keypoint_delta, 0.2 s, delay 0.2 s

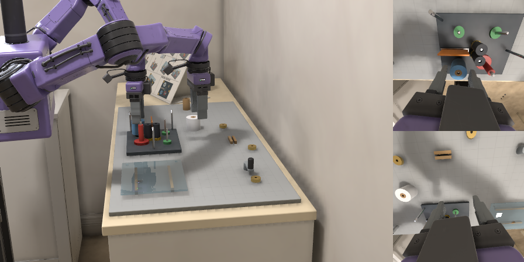R -1 446 1509, 0 100 0, 24 0 -97, 68. L -195 486 1593, 0 100 0, -6 0 -100, 52. Base. Camera 574, -1 32 95, 100 2 0

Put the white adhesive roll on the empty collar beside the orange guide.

R499500500 L524439553500500500499500500
